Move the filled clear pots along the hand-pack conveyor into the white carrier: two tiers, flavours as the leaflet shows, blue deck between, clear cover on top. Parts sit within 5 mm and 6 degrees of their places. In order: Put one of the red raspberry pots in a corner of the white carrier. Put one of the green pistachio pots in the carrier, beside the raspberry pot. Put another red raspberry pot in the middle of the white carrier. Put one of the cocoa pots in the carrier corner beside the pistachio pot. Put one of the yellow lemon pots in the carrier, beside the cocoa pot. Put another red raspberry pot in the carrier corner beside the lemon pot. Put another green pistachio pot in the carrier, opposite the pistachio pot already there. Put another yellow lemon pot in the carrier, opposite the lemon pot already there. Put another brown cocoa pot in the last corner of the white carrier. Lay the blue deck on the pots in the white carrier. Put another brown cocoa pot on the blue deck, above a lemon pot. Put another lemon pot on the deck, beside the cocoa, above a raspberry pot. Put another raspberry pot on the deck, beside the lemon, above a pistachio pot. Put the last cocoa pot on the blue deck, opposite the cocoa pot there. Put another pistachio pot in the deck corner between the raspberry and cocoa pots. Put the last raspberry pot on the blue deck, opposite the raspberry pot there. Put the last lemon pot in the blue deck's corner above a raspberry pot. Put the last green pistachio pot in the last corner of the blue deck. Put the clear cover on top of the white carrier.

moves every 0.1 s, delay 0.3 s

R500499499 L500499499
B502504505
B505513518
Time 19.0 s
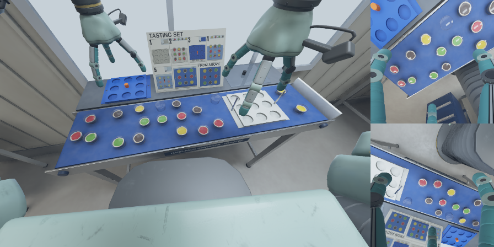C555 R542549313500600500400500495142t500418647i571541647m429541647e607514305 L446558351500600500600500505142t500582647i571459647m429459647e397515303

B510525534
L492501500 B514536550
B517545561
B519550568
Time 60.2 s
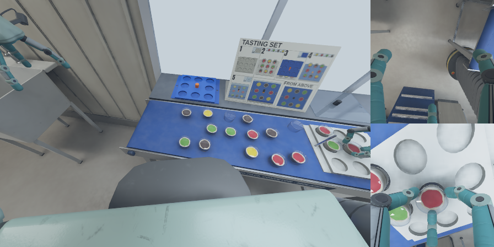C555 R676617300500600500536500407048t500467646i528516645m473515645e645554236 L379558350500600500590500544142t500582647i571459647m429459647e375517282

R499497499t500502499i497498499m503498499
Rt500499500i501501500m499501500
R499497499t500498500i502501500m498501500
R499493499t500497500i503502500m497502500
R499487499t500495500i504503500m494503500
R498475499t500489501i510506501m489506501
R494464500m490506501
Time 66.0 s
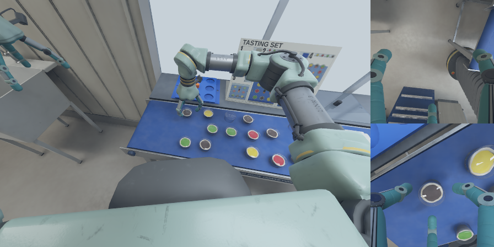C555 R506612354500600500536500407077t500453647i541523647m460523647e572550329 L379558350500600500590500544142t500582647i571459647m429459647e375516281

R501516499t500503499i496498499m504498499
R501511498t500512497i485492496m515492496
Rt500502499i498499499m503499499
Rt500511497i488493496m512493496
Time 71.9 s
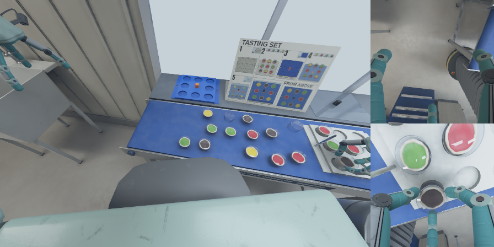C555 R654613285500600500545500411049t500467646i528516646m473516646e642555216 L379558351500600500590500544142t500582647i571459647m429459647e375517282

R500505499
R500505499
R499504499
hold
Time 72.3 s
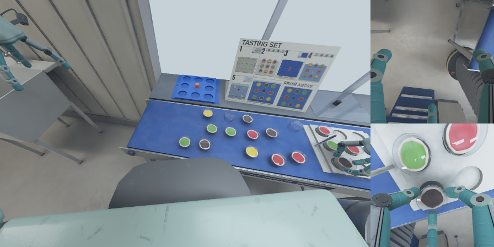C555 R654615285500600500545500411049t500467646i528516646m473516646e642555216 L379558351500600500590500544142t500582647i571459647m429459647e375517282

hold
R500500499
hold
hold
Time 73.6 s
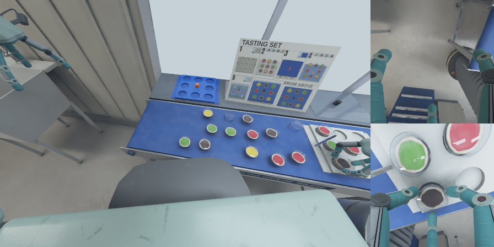C555 R654615285500600500545500411056t500464646i532518646m469518646e642555216 L379558351500600500590500544142t500582647i571459647m429459647e375517282

R499448499e502486505
R499447499i501501501m498501501e503484507
R500452499e502484508 Le501499502
R499463499e502488509
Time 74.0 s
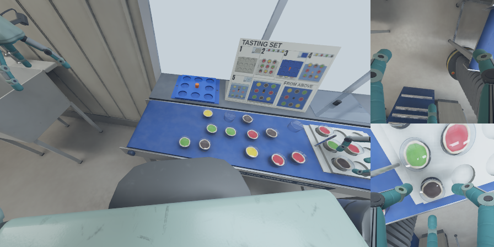C555 R654604285500600500545500411076t500453646i540523646m461523646e642552216 L379558351500600500590500544142t500582647i571459647m429459647e375517282

R499474499e501492506
Re501495505
R500492499
hold
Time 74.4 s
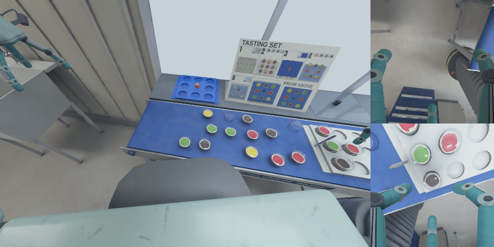C555 R654591285500600500545500411078t500453646i541524647m459523647e642548217 L379558351500600500590500544142t500582647i571459647m429459647e375517282

hold
hold
R499499499
B499494497
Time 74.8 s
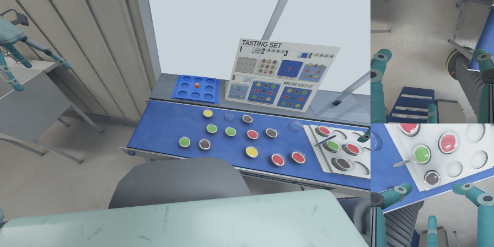C555 R654589285500600500545500411078t500453646i540524647m459523647e642547218 L379558351500600500590500544142t500582647i571459647m429459647e375517282

B498484491
R502500499500499501500 B496472484
B494462478
B492453473
B491446469
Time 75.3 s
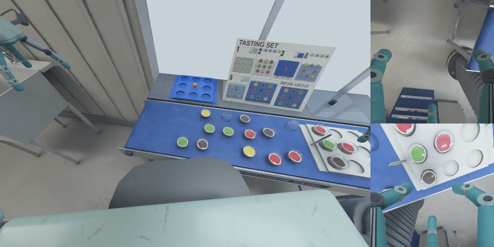C555 R655588285501600500545500411078t500453646i540524647m459523647e645547217 L379559350501600500590499544142t500582647i571459647m429459647e377517282

B491441467
B490439466
B490439465
B490441466
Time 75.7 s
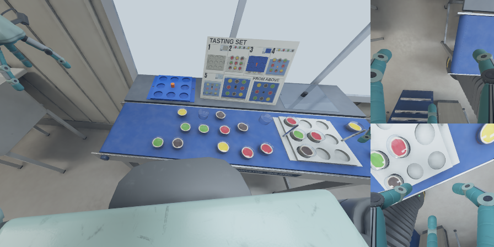C555 R654590285500600500546500411078t500453646i540524647m459523647e639547219 L379558350500600500590500544142t500582647i571459647m429459647e371517281

B491445469
B492452472
B494460477
B495470483
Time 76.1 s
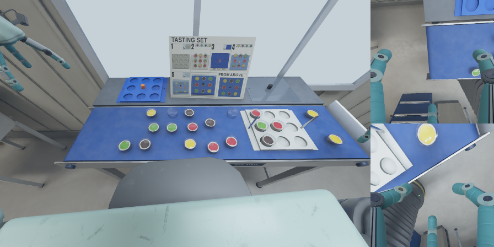C555 R653590285499600500546500411078t500453646i540524647m459523647e639547219 L379558350499600500590501544142t500582647i571459647m429459647e370517281

B497482490
B499493496
hold
hold
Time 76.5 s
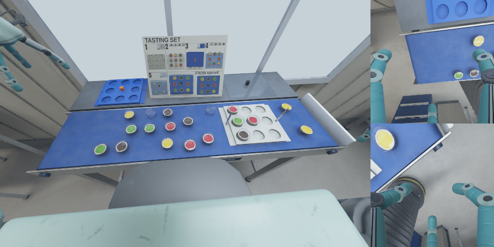C555 R652590285499600500546501411078t500453646i540524647m459523647e640547218 L378558351499600500590501544142t500582647i571459647m429459647e372517282

hold
R503501498
hold
hold
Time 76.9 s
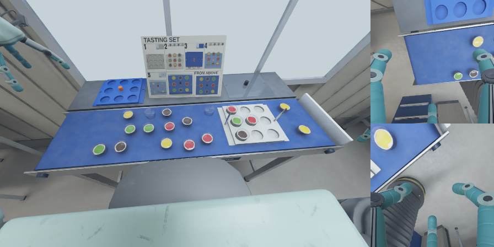C555 R654589285500600500546500411078t500453646i540524647m459523647e643547218 L379559351500600500590500544142t500582647i571459647m429459647e376517282

hold
hold
R493499500
R487500500500500499500
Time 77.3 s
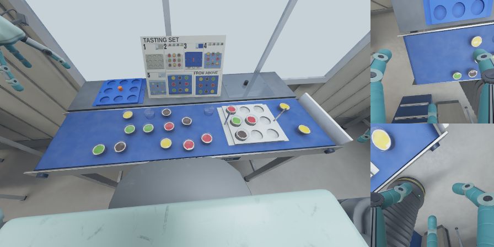C555 R654590285499600500546500411078t500453646i540524647m459523647e642547218 L379558351500600500590500544142t500582647i571459647m429459647e374517282

R475502502
R462503503
R447504506500499500500e503508510
R435505508500498500500e503510517 Le501501502
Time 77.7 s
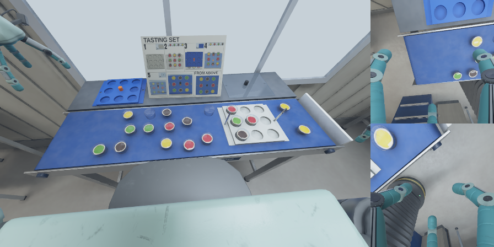C555 R649590286500600500546500411078t500453646i540524647m459523647e642548218 L379558351500600500590500544142t500582647i571459647m429459647e375517282

R428506509500497500500e504510525
R425506509500496500500e505507531
R425507511500496501500e504504541
R425507513500496501500e504500551
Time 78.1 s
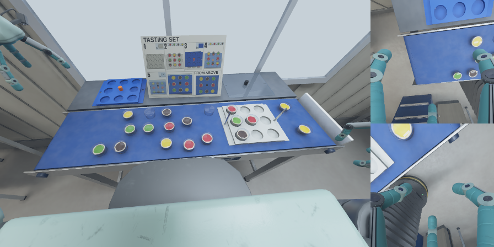C555 R632592289501600500547500412078t500453646i540524647m459523647e643550222 L379558351500600500590500544142t500582647i571459647m429459647e375517282

R426507518500496501500
R427507522500496501500
R428507526500496501500
R429507527500496501500
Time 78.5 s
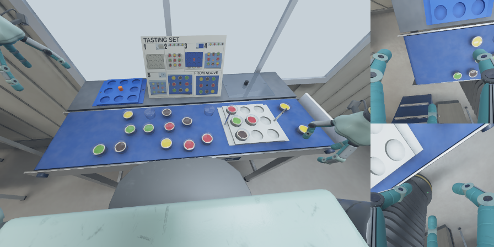C555 R609594294501600500551499414078t500453646i540524647m459523647e645551236 L379558351500600500590500544142t500582647i571459647m429459647e375517282

R428507526500496501500
R427507524500497501500e470486589
R426506520501497501500
R425506515501497501500
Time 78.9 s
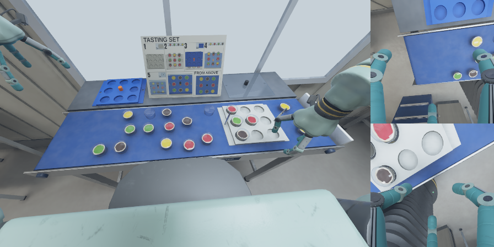C555 R587597303501600500555499416078t500453646i540524647m459523647e642546262 L379558350500600500590500544142t500582647i571459647m429459647e375517282

R424506510501496501500
R423506505500496501500
R423506499
R423506494500497501500
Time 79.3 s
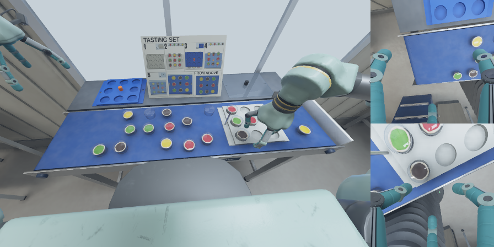C555 R564599310501600500558500418078t500453646i540524647m459523647e630543289 L379558350500600500590500544142t500582647i571459647m429459647e375517282

R424507490500497501500
R424507488500496501500
R425508488500496501500
R425507491500496501500
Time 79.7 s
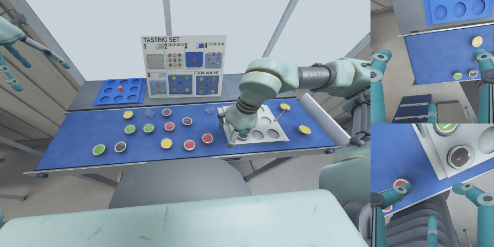C555 R539602310501600500561499421078t500453646i540524647m459523647e609545313 L379558350500600500590500544142t500582647i571459647m429459647e375517281

R425508495500496501500
R424507499501496500500
R425508503
R427508505500497501500
